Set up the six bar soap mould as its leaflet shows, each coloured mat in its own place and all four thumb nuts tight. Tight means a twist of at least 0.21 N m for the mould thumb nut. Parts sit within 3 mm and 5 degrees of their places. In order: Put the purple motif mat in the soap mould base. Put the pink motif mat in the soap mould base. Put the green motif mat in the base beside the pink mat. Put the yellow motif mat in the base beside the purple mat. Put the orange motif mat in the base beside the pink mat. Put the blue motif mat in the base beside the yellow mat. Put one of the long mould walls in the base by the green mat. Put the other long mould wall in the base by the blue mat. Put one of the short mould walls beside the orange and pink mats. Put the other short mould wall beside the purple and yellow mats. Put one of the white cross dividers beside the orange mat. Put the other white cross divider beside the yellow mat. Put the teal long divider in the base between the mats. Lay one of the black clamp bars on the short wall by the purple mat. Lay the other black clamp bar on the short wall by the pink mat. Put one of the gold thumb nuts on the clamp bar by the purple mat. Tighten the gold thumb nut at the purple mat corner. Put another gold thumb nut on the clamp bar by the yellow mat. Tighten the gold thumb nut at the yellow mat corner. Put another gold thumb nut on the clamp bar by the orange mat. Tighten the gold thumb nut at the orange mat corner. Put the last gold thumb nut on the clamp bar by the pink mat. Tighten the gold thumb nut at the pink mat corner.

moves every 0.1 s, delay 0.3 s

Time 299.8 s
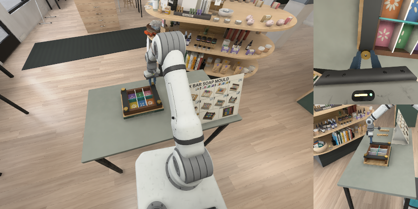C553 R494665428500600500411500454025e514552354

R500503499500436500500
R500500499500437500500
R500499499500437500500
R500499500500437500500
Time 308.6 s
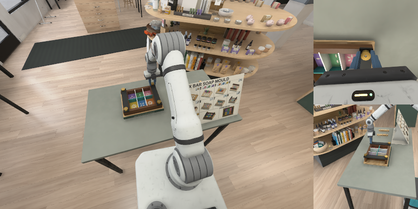C553 R494666428500600500597500526027e514553355

R500499499500562500500
R499499499500563500500
R499499499500563500500
R499500499500563500500
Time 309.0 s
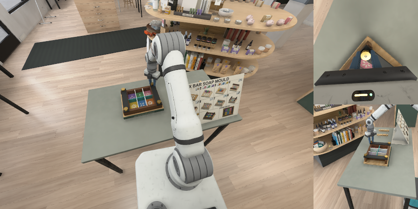C553 R494666428500600499581499441027e513553355

R499500499500563500500
R499500499500563500500
R499500499501563500500
R499500500501563500500
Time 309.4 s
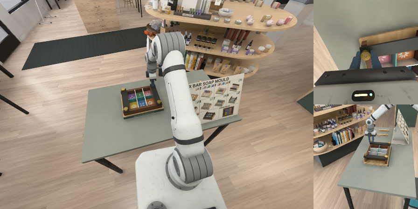C553 R494666428501600499505499400027e513553355

R499500500500559500500
R499499500500538501500
hold
hold
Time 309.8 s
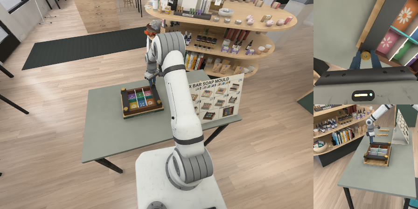C553 R494666428501600499425500434027e513553355

R500499500500500500500
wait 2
R500499500500475500515
R500499500500451500507
R500500500500438500500
